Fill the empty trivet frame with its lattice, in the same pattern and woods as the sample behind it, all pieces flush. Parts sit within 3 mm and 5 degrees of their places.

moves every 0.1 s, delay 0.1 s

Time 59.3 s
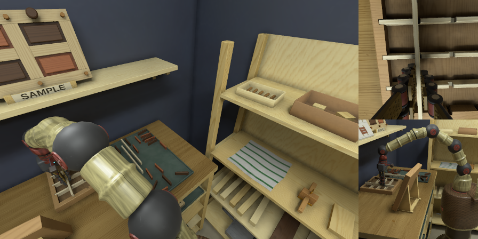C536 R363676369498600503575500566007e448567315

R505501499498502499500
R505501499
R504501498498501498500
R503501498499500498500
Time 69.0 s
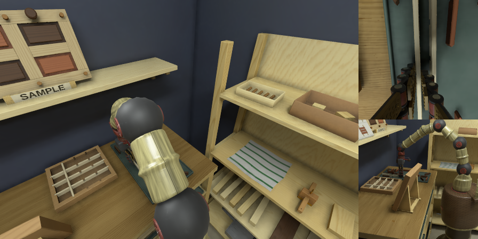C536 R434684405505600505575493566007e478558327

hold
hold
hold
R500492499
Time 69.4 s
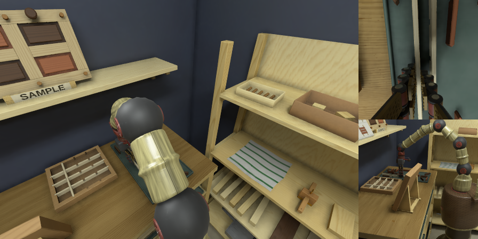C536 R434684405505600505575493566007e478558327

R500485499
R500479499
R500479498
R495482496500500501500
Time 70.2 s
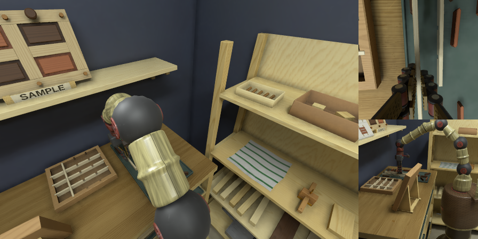C536 R426673401504600504575494566007e478555323

R443498475500500502500
R441498473500501502500
R441498472499501503500
R444498474
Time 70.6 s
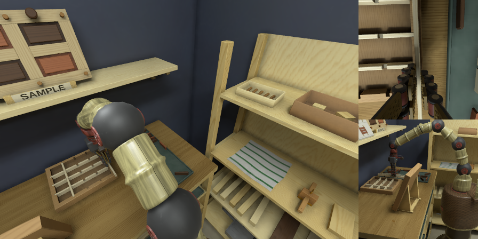C536 R399672390502600503576496565007e465559320

R448499476
R456499480500500503500
R465501484499500503500
R476501489499500503500
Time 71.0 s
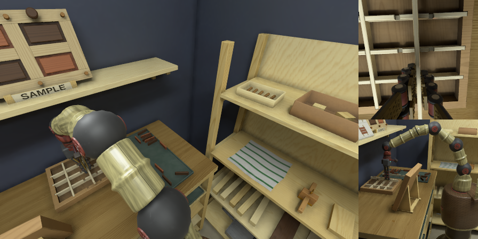C536 R381673382501600503576498565007e458562319

R486502493
R494500497
R499499499
hold
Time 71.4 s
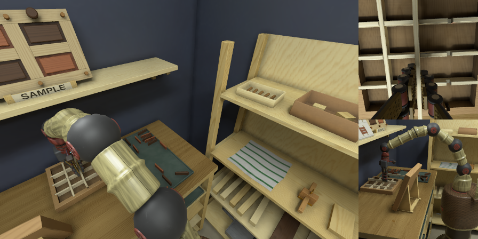C536 R375674379499600502576499565007e454564319

hold
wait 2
R502499500
hold
R502498500
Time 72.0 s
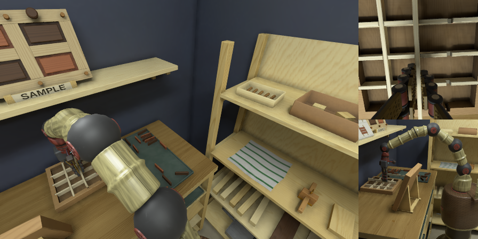C536 R375674379499600502576500565007e454565319

hold
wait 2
R501500500
R501502499
R502503499500500501500
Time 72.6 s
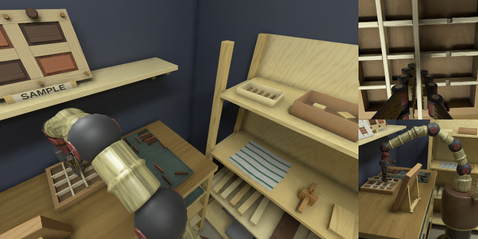C536 R375674380499600502576500565007e454565319

R501503499
R500501498
R499501497501500501500
R499500497
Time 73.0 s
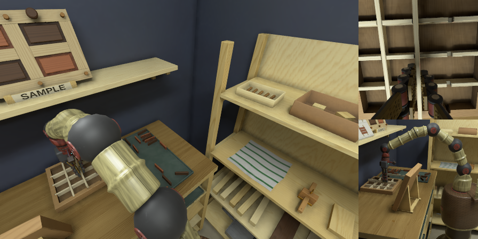C536 R375675379498600502576500565007e454565319

R500499497500500500500
R502500497
R504500498499501499500
R504499499
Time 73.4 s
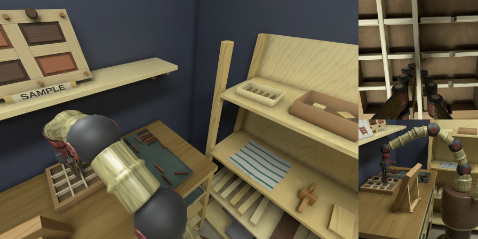C536 R375676378498600503575500566007e454565318

R504500499498502499500
hold
R503500498498500499500
R502501497
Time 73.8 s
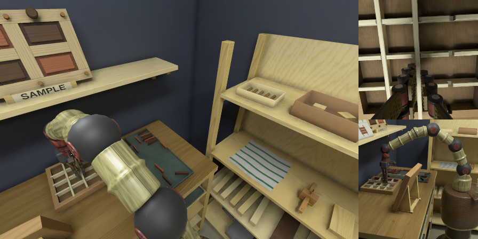C536 R376676379498600502576500565007e454565319

R501501497499499498500
R501501497
R502501498
R502502499499500500500
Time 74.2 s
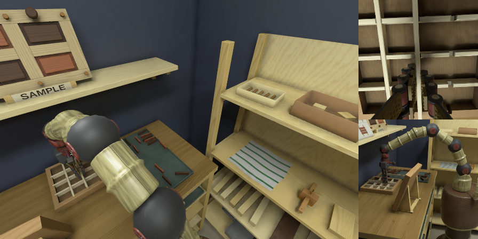C536 R375677378500600501575499566007e453566319

hold
R502501499
R502499499
hold
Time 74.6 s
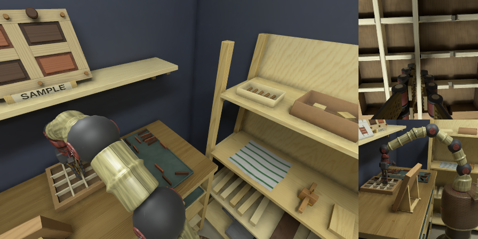C536 R375678379500600500575500566007e453566320

hold
R502500499
R501502499
R501504499
R501505499
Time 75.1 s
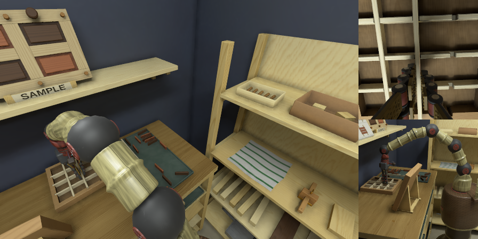C536 R375679379500600500575500566007e452567320

R502504499
R502504499
R501503499
hold
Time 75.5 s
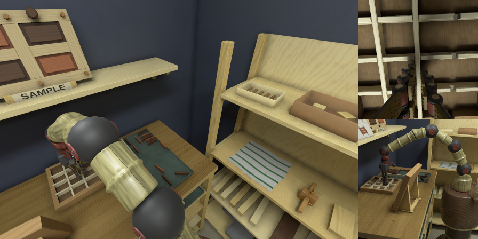C536 R375681379500600500576500566007e452567321

R501500499
hold
hold
R501500499500500500510
R501500499500500500506
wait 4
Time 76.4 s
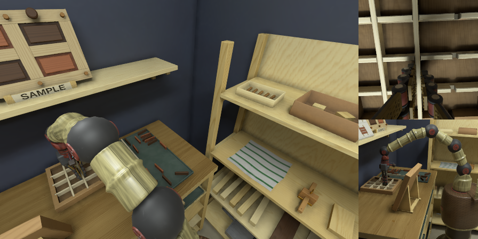C536 R375681379500600500575500566008e451568321

hold
hold
R502494500
R501486500
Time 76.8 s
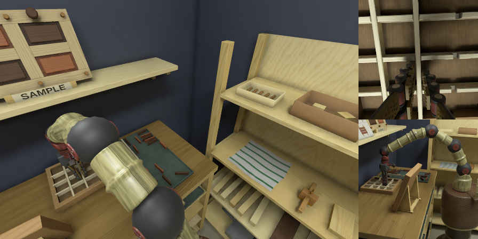C536 R375681379500600500575500566013e451568321

R504482501
R509483504
R521487511
R535490520
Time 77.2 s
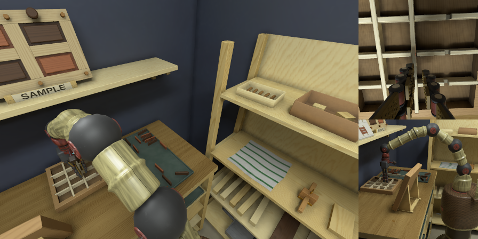C536 R378675380500600500575500566013e454565320

R548493528
R557496533
R560498535
R561499535
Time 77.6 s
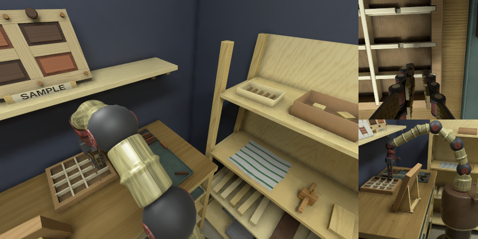C536 R399674393500600500575500566013e464561323

R560499534500499499500
R558499532
R551501529
R542504524
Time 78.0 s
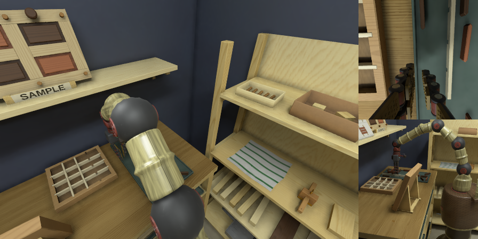C536 R424674407500600500575501566013e475559328

R530508516
R518509509
R509507504
hold
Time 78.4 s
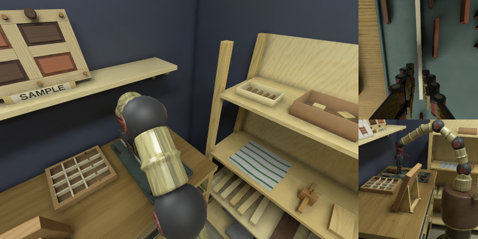C536 R435678414500600500575500566013e479560332

R501499499
hold
hold
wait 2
R499497498
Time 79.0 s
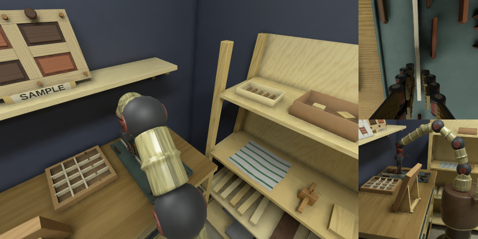C536 R436679414500600500575500566013e480560332

hold
hold
hold
R496499504500500501500
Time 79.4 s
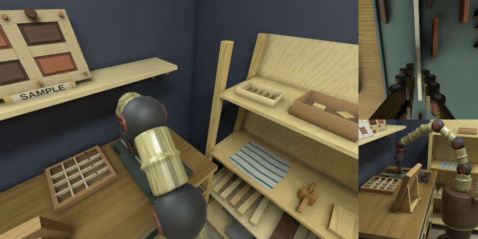C536 R435678414500600500575500566013e480560332

R491500510
R488501513
R489502512
R494502506
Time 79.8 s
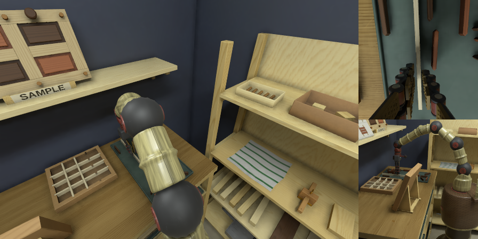C536 R431679419500600500575500566013e477563335

R498503501
R501504498
R501506498
R501507499
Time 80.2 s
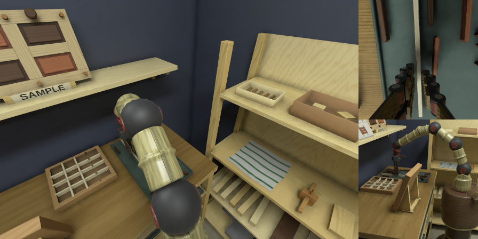C536 R430681420500600500575500566013e476565337

R500507499
hold
hold
hold
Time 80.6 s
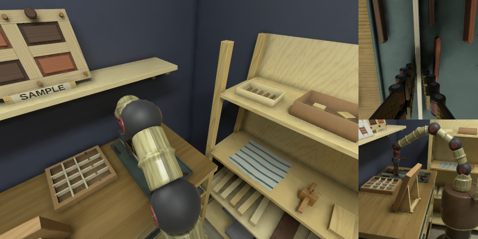C536 R430684420500600500575500566013e476566338

hold
R501499499500500500487
hold
hold
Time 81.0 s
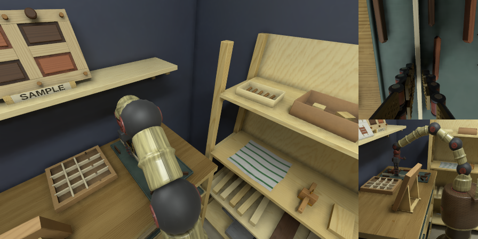C536 R430684420500600500575500566013e476566338

R500497498
hold
hold
hold
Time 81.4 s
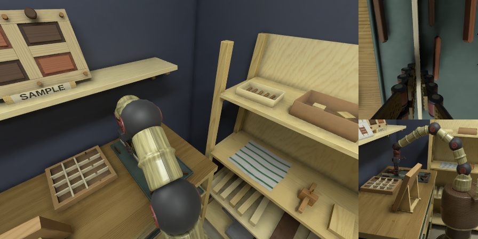C536 R430684420500600500575500566007e476566338

hold
R501497499
R501491499
R500485499
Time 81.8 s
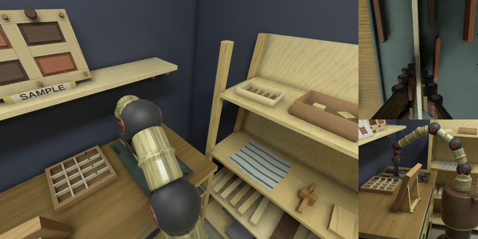C536 R430683420500600500575500566007e476566338

R500480499
R500480498
R495482495
R488485490
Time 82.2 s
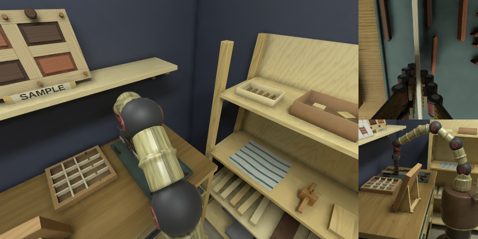C536 R430676420500600500575500566007e477563336

R476489482501500500500
R464492474
R453495466
R448497462500500501500
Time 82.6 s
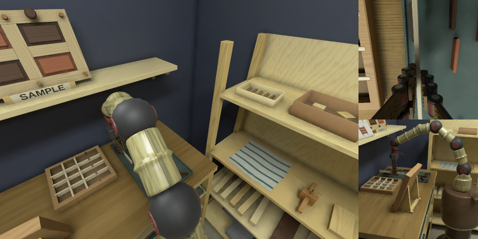C536 R418673411500600501575499566007e473562332

R448498462
R451499464501501502500
R459499469
R467500475
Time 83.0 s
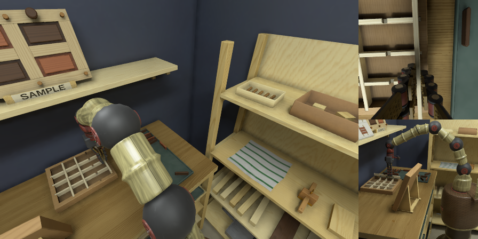C536 R394673395499600502576499565007e463562324

R477501483
R486502490500500501500
R494501495
hold
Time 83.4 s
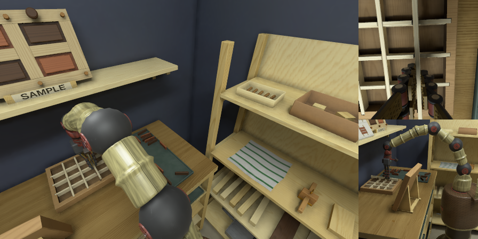C536 R387674390498600502576500565007e460563323

hold
hold
hold
hold
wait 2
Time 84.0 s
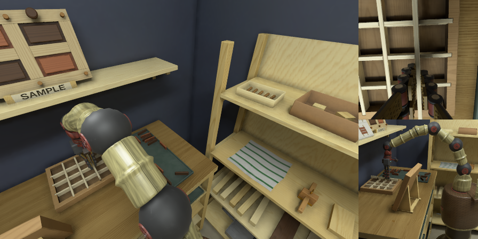C536 R387674390498600502576500565007e459563323

R502499499
R503501498
R504502497
R503502497501500501500
R501501498
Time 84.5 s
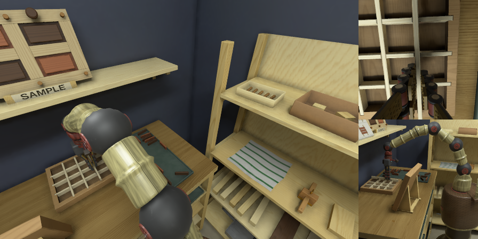C536 R388675389498600502576500565007e460563322

R499501497
R498501496
R499501496
R501500496500500500500
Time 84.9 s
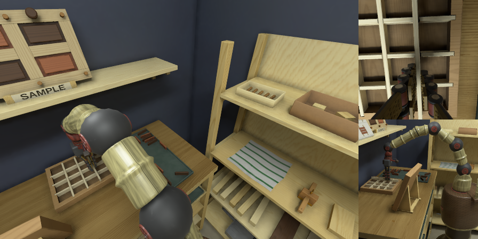C536 R387676388498600503575500566007e460563322

R503500497
R505501497499500499500
R505501499499501499500
hold
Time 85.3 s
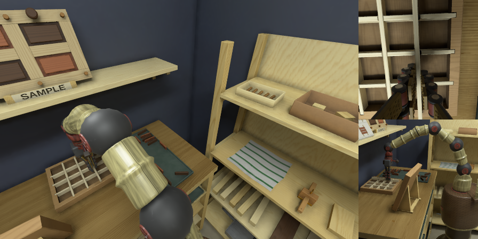C536 R388676388498600502576500565007e460563322

R502502500499501499500
R500501500499500499500
R500500499500499500500
R499500499500498500500
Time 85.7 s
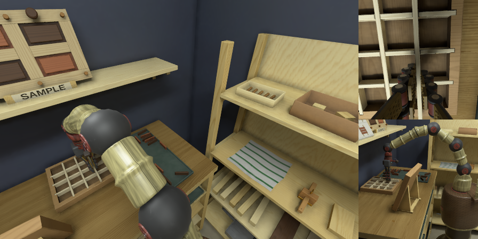C536 R388677388500600500576500565007e459564323

R499500499
R499501500
R500501500500500501500
R501501501
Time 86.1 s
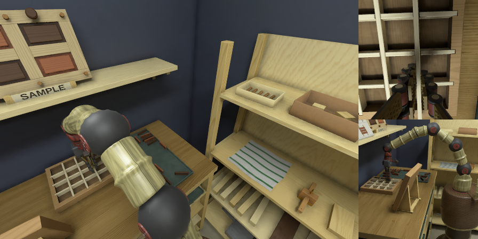C536 R387677388500600500575500566007e458565323

hold
R501501500501500500500
hold
hold
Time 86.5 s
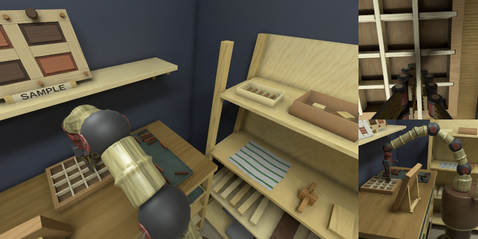C536 R387677388500600500576500566007e458565324

hold
R500499500
R499497501501500501500
R499494501
R500495500501500501500
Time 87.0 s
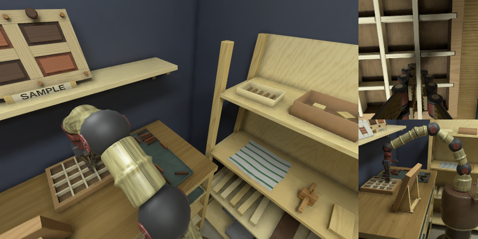C536 R387677388500600501576500565007e459564323

R501497499501500501500
R502499499501499501500
R503499500501499501500
R503500501501499501500
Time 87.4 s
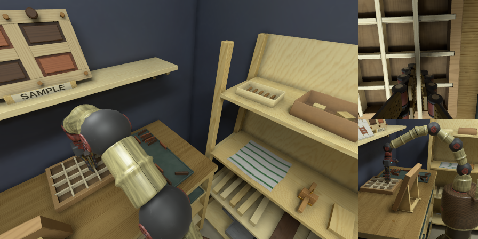C536 R387677389498600502575500566007e459564323

R502501501501499501500
R502502499
R501503498501501500500
R501504497
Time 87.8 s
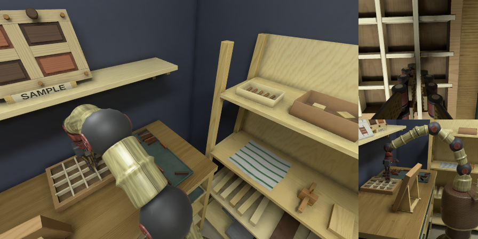C536 R387677389497600503575500566007e460563323

hold
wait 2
R501503499
R501504499
hold
